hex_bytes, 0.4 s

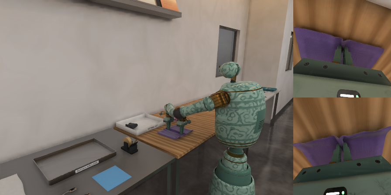R 313 685 1563, -1 100 1, -69 0 -73, 9. L 207 685 1671, 0 100 0, 69 0 72, 8. Base. Camera 706, 0 22 98, 100 1 0

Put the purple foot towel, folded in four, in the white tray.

8097FA5EA800800800F5D8038015FF800800800F4D800800800
